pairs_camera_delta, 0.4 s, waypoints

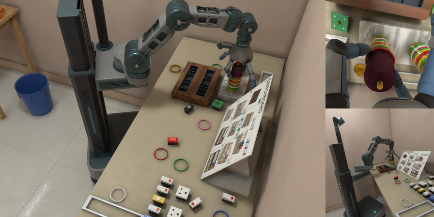R 346 -171 1497, 0 67 74, 84 -40 36, 59, tips 0 -39 158, 113 0 146, 0 39 157, -114 0 146. Base. Camera 1134, 0 -67 -74

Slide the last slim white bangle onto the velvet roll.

position x=+0 y=-5 z=-6 grip=+6 thumb thumb_x=+0 thumb_y=-3 thumb_z=+0 index index_x=+7 index_y=+0 index_z=-5 middle middle_x=+0 middle_y=+3 middle_z=+0 ring ring_x=-7 ring_y=+0 ring_z=-6 | base forward=+0 left=+0 turn_left=+0.0
